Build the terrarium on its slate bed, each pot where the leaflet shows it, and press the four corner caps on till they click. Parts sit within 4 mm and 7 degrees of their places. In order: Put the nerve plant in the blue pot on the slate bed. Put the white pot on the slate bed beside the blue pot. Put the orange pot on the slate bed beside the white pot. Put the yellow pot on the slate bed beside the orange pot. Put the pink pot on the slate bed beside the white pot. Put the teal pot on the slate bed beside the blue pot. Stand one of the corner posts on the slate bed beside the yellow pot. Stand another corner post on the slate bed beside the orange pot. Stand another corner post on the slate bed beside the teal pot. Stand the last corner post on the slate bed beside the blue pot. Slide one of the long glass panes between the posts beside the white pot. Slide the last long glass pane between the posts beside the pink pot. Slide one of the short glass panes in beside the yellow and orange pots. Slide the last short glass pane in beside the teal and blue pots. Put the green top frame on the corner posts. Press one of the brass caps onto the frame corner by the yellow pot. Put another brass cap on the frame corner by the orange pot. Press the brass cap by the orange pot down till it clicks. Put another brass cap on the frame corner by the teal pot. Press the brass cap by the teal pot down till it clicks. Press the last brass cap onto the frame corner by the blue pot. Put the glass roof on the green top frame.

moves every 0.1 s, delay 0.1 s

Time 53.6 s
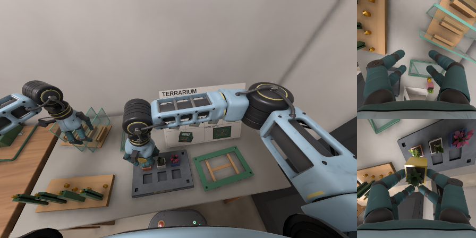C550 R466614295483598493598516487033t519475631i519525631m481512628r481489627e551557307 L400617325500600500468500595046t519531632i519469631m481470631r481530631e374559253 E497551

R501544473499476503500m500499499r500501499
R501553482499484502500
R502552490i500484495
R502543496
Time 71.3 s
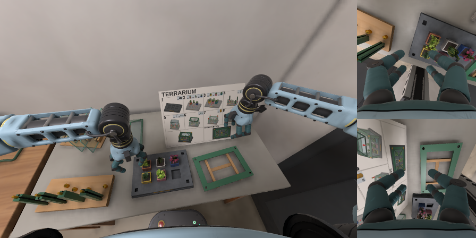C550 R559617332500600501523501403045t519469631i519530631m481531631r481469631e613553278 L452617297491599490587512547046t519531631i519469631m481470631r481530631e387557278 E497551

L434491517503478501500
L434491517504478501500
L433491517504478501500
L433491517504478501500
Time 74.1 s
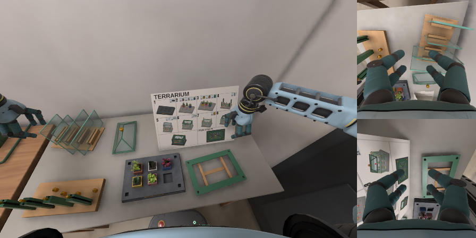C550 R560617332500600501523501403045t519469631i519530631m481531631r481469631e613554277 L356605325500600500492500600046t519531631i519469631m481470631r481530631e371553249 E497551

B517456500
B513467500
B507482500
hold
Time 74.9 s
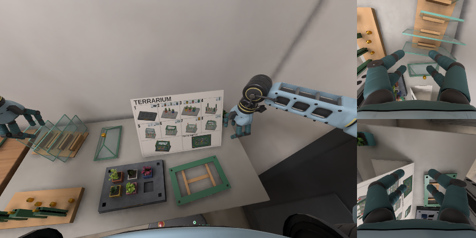C550 R559617332500600501523501403045t519469631i519530631m481531631r481469631e615553278 L355605324500600500492500600046t519531631i519469631m481470631r481530631e373553249 E497551

hold
hold
hold
hold
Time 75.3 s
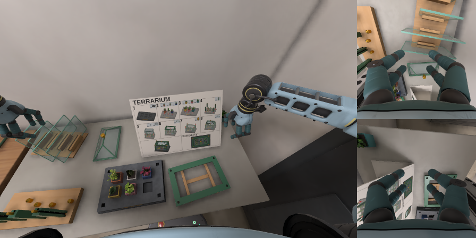C550 R559617332500600501523501403045t519469631i519530631m481531631r481469631e613553278 L355605324500600500492500600046t519531631i519469631m481470631r481530631e372553249 E497551

hold
hold
hold
E510501
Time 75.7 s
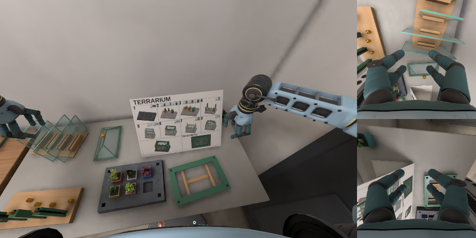C550 R559617332500600501523501403045t519469631i519530631m481531631r481469631e613553278 L355605324500600500492500600046t519531631i519469631m481470631r481530631e372553249 E497551

E533505
E558508
E569510
E557508
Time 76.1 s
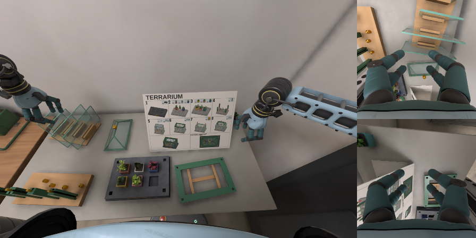C551 R572617322500600501509501400045t519469631i519530631m481531631r481469631e619553261 L370604344500600500507500600046t519531631i519469631m481470631r481530631e376552267 E506552

hold
hold
hold
hold
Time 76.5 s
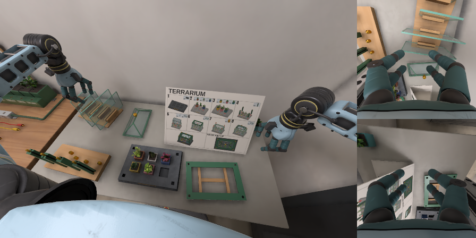C553 R586617310500600501493501400045t519469631i519530631m481531631r481469631e622553242 L388604363500600500522500597046t519531631i519469631m481470631r481530631e383552286 E515553

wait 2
R503500500t500499500i500502500m500501500r500498500
R514499509502500501500t500497500i500504500m500503500r500496500
R528499520504500502500r500497500
R540499532506500503500
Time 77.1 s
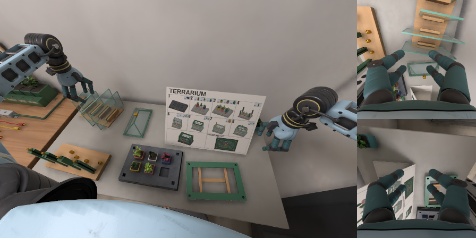C553 R588616312499600502493502400049t519467631i519532631m481532631r481467631e622553242 L389604363500600500523500597046t519531631i519469631m481470631r481530631e383552286 E515553

R545499541507500503500
R542498549508501503500m500501500
R534498554508501503500
R520499559509501502500
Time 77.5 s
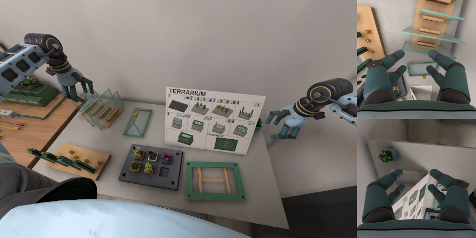C553 R602616327495599509492508401051t519466631i519534631m481533631r481467631e621554245 L389604363500600500523500597046t519531631i519469631m481470631r481530631e383552286 E515553

R507503561509500502500
R497517557508500502500
R494530548507500501500
R495536530
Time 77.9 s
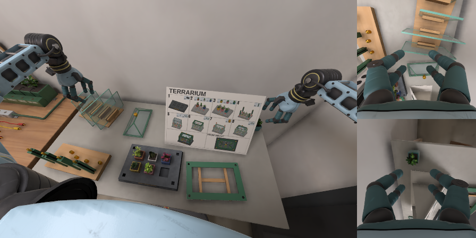C553 R605619347491598517492516402052t519466631i519534631m481534631r481466631e613556260 L389604363500600500523500597046t519531631i519469631m481470631r481530631e383552286 E515553

R498534514503501500500
R500522503
R500512499
hold
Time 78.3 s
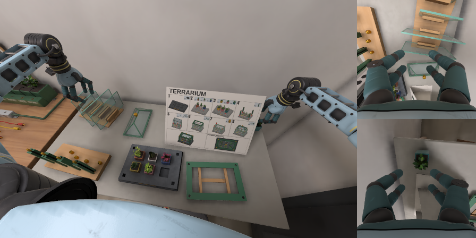C553 R604630353491598519491519402052t519466631i519534631m481534631r481466631e607562266 L389604363500600500523500597046t519531631i519469631m481470631r481530631e383552286 E515553

R500502499
hold
R500501499
hold
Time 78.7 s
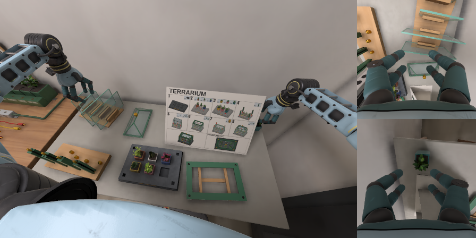C553 R604630353491598520491519402052t519466631i519534631m481534631r481466631e607562267 L389604363500600500523500597046t519531631i519469631m481470631r481530631e383552286 E515553

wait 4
R502500498
hold
hold
hold
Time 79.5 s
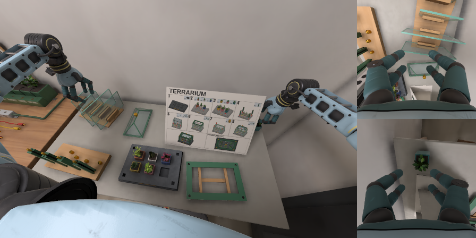C553 R604631353491598520491519402052t519466631i519534631m481534631r481466631e607562267 L389604363500600500523500597046t519531631i519469631m481470631r481530631e383552286 E515553

R500512497
R499526496
R499538496
R500541497
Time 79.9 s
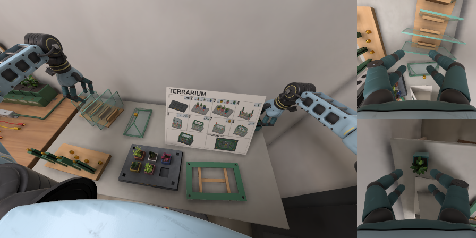C553 R604636353491598520491519402052t519466631i519534631m481534631r481466631e606564267 L389604363500600500523500597046t519531631i519469631m481470631r481530631e383552286 E515553

R501535498
R500525498
R500514498
hold
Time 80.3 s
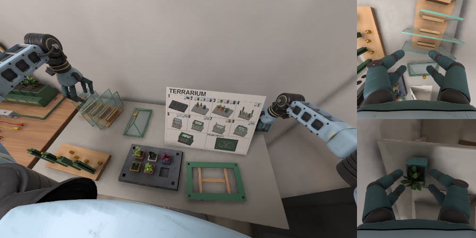C553 R604648352491598520491519402052t519466631i519534631m481534631r481466631e603570268 L389604363500600500523500597046t519531631i519469631m481470631r481530631e383552286 E515553

hold
hold
Rt500506500i500494500m500494500r500506500
Rt500504500i500497500m500498500r500502500
Rt500509498i500486498m500486497r500514497
